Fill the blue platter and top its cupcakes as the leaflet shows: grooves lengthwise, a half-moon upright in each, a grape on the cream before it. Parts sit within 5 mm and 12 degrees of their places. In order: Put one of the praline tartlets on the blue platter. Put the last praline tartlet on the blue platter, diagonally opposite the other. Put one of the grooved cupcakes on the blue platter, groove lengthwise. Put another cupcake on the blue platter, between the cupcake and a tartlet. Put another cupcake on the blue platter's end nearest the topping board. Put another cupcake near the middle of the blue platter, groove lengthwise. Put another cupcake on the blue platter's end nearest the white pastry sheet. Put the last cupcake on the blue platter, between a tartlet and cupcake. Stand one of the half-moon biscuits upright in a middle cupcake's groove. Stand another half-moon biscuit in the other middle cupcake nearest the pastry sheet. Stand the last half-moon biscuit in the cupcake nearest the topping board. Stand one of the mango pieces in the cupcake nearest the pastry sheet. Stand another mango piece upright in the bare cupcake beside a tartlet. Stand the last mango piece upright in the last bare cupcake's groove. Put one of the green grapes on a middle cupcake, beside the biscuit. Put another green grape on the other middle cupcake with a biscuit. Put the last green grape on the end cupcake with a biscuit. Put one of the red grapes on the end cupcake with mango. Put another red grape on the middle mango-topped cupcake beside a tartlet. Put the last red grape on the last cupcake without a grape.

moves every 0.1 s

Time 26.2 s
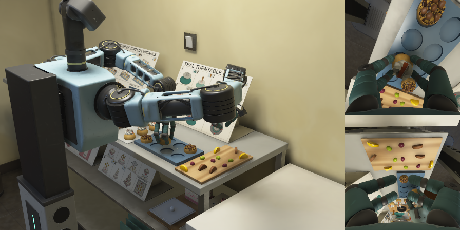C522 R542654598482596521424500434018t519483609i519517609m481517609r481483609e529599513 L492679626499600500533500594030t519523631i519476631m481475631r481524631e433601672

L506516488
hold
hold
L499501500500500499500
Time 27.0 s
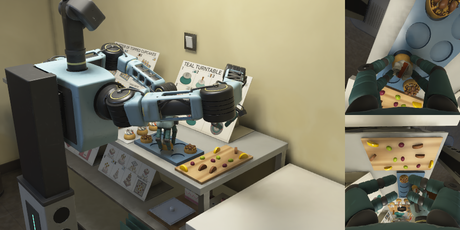C522 R542654598482596521424500434018t519483609i519517609m481517609r481483609e529599513 L493684624500600500533500594030t519523631i519476631m481475631r481524631e436604670

L498512501500505500500
L499512501
L499510500500502499500
L499507500
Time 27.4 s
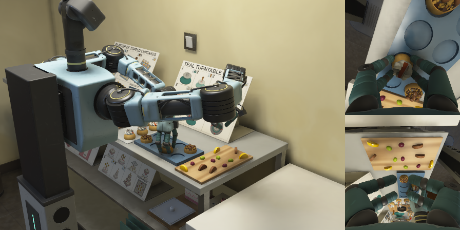C522 R542654598482596521424500434018t519483609i519517609m481517609r481483609e529599513 L493688625500600500537500593030t519523631i519476631m481476631r481524631e436606669

hold
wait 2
L499501500t500499500i500501500m500501500r500499500
Lt500499500i500499500m500499500r500501500
Lt500502500i500498500m500498500r500502500
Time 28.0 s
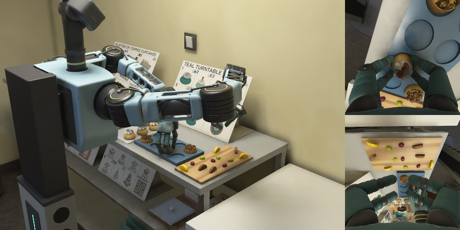C522 R542654598482596521424500434018t519483609i519517609m481517609r481483609e529599513 L493688624500600500537500593030t519523631i519477631m481476631r481524631e436607669

Lt500505500i500495500m500495500r500505500
L499501500500500500500m500495500r500505500
Lt500504500i500495500r500503500
Lt500503500i500496500m500497500
